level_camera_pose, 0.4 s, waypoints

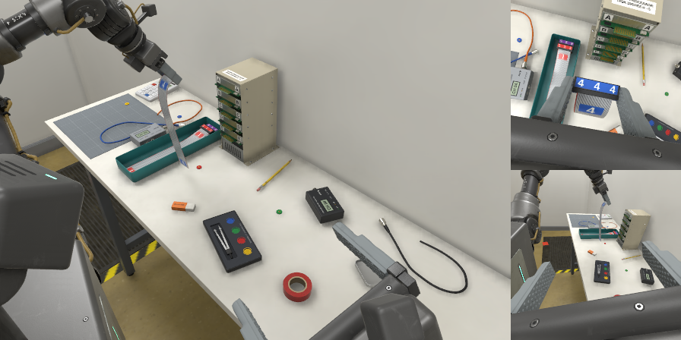R 34 313 222, -43 20 88, 81 -35 47, 110. L -222 434 903, 43 81 40, 68 0 -73, 54. Base. Camera 748, -1 64 77, 100 1 0
R509578306457520588581465547110 L445609476543581540568500427054 B500500500

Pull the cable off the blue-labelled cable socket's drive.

L426602486542582539568500427045
